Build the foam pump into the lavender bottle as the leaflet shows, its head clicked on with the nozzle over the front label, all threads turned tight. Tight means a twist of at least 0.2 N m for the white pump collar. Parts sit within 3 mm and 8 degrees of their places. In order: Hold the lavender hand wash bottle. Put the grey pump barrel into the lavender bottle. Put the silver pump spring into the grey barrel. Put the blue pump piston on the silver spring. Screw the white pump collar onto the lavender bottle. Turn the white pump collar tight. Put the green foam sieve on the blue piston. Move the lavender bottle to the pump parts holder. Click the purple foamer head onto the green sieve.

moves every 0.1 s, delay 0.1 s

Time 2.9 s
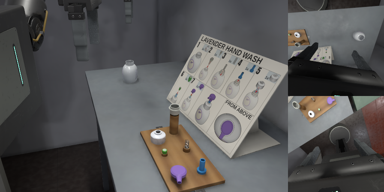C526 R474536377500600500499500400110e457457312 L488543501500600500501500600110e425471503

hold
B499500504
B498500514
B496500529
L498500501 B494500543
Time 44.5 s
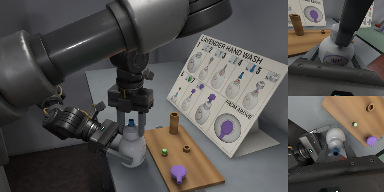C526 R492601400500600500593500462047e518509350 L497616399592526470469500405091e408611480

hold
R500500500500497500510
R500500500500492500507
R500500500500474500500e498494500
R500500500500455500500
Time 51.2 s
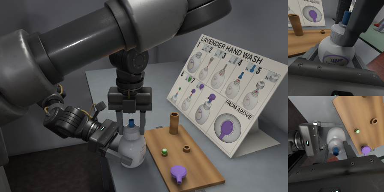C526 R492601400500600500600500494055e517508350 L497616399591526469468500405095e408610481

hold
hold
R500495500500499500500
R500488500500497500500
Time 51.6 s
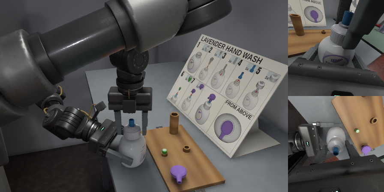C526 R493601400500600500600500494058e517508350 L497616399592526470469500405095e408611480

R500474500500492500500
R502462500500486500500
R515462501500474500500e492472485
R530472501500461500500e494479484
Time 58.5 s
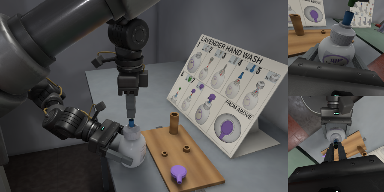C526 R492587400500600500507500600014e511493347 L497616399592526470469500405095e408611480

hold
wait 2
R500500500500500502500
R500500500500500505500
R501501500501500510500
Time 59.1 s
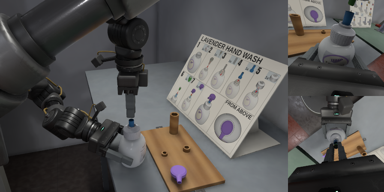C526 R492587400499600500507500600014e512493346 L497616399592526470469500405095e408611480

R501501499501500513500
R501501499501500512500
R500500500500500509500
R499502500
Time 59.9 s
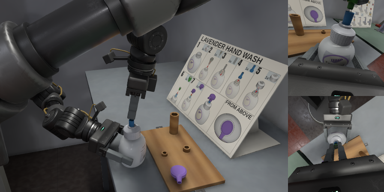C526 R493589400481598501507500600014e516499341 L497616399592526470469500405095e408611480

R499506500
hold
R500506499
hold
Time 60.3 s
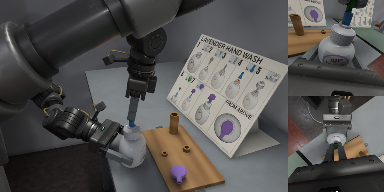C526 R492589401481598502507500600014e516499341 L497616399592526470469500405095e408611480

hold
hold
R500502499
R499501499
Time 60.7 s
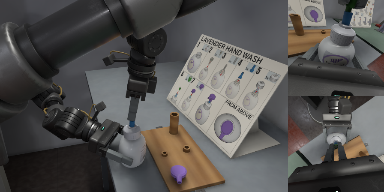C526 R493589400481598502507500600014e516500341 L497616399592526470469500405095e408611480

R499499499
R498498499
hold
hold
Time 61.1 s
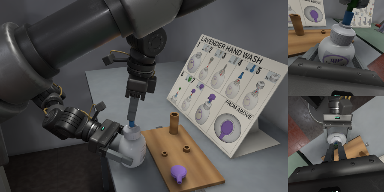C526 R492589400481598501507500600014e516499341 L497616399592526470469500405095e408611480

hold
R500499500500500503500
R500499500501500505500
R500499500501500506500
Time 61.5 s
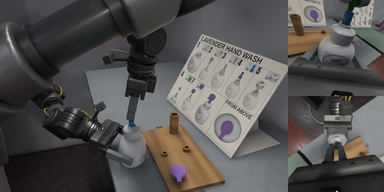C526 R492588400478598501507500600014e516500340 L497616399592526470469500405095e408611480

R500500500501500506500
hold
R500500500
hold
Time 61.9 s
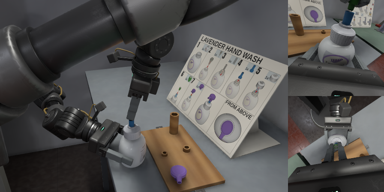C526 R492588400473596502507499600014e518502338 L497616399592526470469500405095e408611480

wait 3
R500501500
R499502500
hold
R498502501
hold
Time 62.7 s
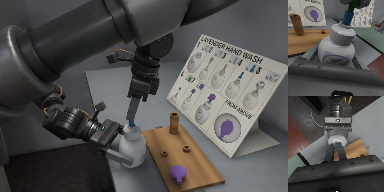C526 R492589400473596502507499600014e518502339 L497616399592526470469500405095e408611480

R499502500
R500502500
hold
R500503500
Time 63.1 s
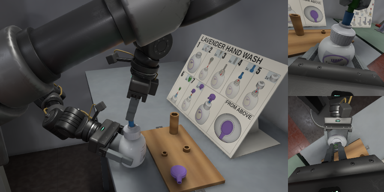C526 R491589400473596502507499600014e518502339 L497616399592526470469500405095e408611480

hold
hold
hold
R500500500500500504500
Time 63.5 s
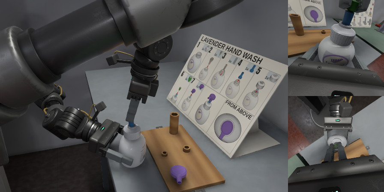C526 R491590400473596502507500600014e518503339 L497616399592526470469500405095e408611480

R500501500500500507500
R501502500500500508500
R501502500500500508500
hold
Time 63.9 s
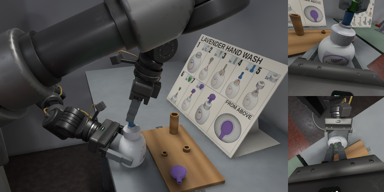C526 R491590400466594502507500600014e519505338 L497616399592526470469500405095e408611480

hold
hold
R500501500500500500512
Re499497500
hold
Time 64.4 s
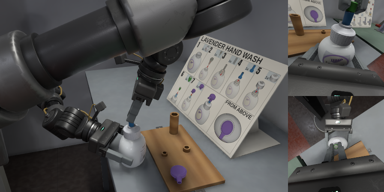C526 R492590400462592502507500600014e519506338 L497616399592526470469500405095e408611480

hold
hold
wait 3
R500497500500500500529
R500493500
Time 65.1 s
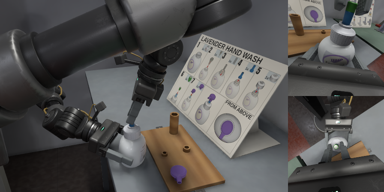C526 R492591400462592502507500600026e519505338 L497616399592526470469500405095e408611480

R500487500
R502483498500497499500
R506479494500491498500
R512479490500483496500
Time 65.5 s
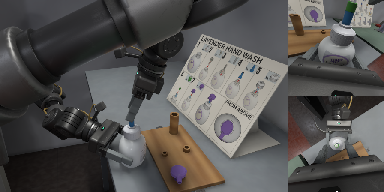C526 R492585400463593502504500600055e518503337 L497616399592526470469500405095e408611480

R519482484501474493500
R525488479502465491500
R531498476503459490500e484474503
R533508475505455490500e489481499
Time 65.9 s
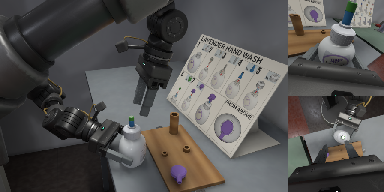C526 R500579393473596491467499594055e513493338 L497616399592526470469500405095e408611480

R533521476507454490500e500497491
R532531476508455491500e511514484
R531543477509457493500e521531476
R529548480509460495500e523539473
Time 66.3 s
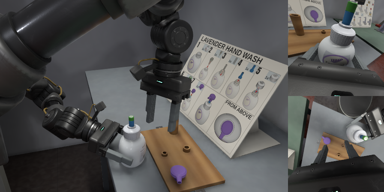C526 R512588384492599490419500558055e512491335 L497616399592526470469500405095e408611480

R524546484508465496500e521540473
R518538488507473497500e516537476
R511527492505481499500e511528482
R506517495503489499500
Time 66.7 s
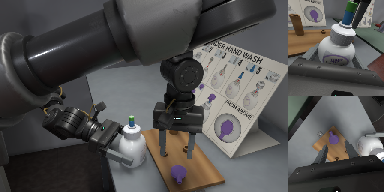C526 R521605377500600498402500519055e520506325 L497616399592526470469500405095e408611480

R503508498
hold
R500500500500500500500
hold
hold
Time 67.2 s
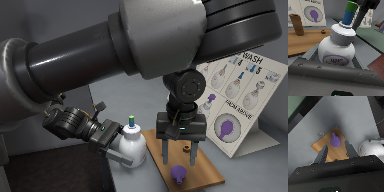C526 R522608376500600500401500512055e522510322 L497616399592526470469500405095e408611480

hold
R500504500
R500510500
R500519500
R501523500
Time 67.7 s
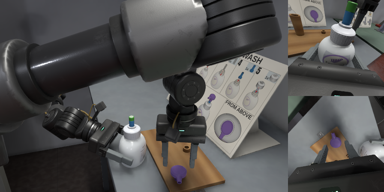C526 R522611376500600500401500512055e523512323 L497616399592526470469500405095e408611480

R500521500
R500515500
R500508500
hold
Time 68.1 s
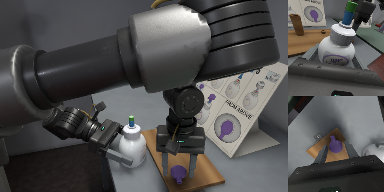C526 R522618376500600500401500512055e524517324 L497616399592526470469500405095e408611480

hold
hold
R500499500500500501460
R500500500500500501460
R500500500500500500460
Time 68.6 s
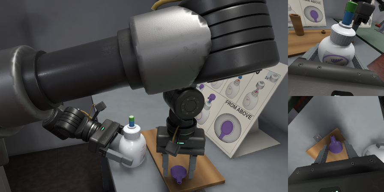C526 R522618376499600500401499512041e524517324 L497616399592526470469500405095e408611480

R500500500500500500460
hold
hold
R500498500
R500493500500502500500
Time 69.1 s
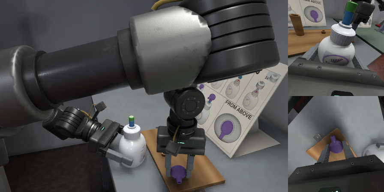C526 R522618376499600500401500512040e524517324 L497616399592526470469500405095e408611480

R500481500500506500500
R500467500500511500500
R499453501500516500500e490469492
R497441503500523500500
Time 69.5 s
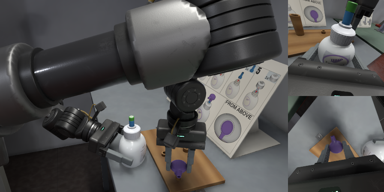C526 R522611376500600500402500519040e523513322 L497616399592526470469500405095e408611480

R489441509499532500500
R479448517499543500500
R469462524499552500500
R463473529499557500500e491482527
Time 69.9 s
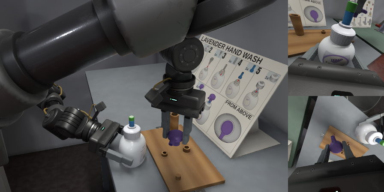C526 R518589379500600500418500557040e518500321 L497616399592526470469500405095e408611480

R460484531500559500500e492486532
R459491531500558501500e492491535
R462496529500553501500
R467499525500545501500
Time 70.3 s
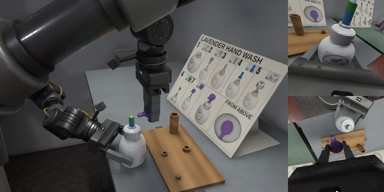C526 R503581391500600500481500598040e515494333 L497616399592526470469500405095e408611480

R475501520500535500500
R484501513500524500500
R492501507500513500500
R497500502
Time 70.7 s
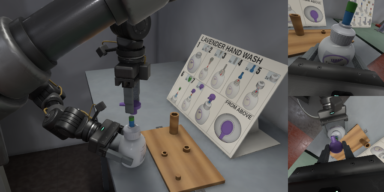C526 R493581400500600500531500595040e513494344 L497616399592526470469500405095e408611480

hold
R500500500
hold
hold
R500503500
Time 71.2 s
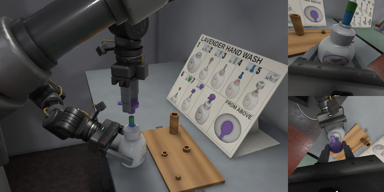C526 R492581400500600500535500594040e513494345 L497616399592526470469500405095e408611480

R500506500500499500500
R500511500
R500515500
R500517500
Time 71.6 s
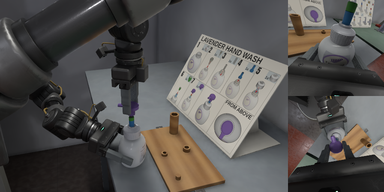C526 R492584400500600500534500594040e514497346 L497616399592526470469500405095e408611480

R500516500
R500515500e503507503
R500515499
R500515499
